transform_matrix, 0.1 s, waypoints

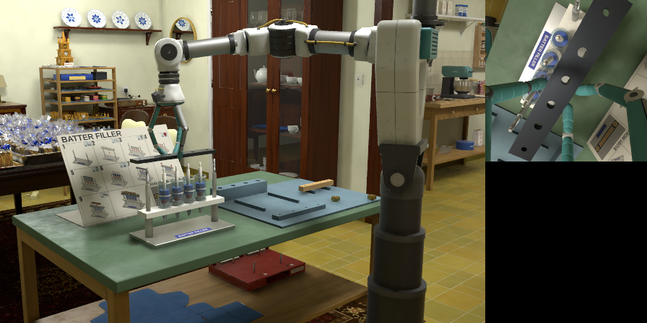R 655 0 228, -3 1 -100, 91 -41 -3, 37, tips 0 -36 199, 15 12 198, -15 12 198. Base. Camera -199 1322 507, 42 -89 -19, -90 -43 0
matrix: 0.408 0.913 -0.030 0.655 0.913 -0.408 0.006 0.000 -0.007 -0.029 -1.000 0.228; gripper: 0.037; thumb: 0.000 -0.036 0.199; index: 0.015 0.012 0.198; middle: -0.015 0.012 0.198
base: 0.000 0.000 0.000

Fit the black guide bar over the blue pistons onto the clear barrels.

matrix: 0.408 0.912 -0.030 0.641 0.913 -0.408 0.007 0.006 -0.006 -0.030 -1.000 0.228; gripper: 0.021; thumb: 0.000 -0.020 0.196; index: 0.014 0.000 0.196; middle: -0.014 0.001 0.196
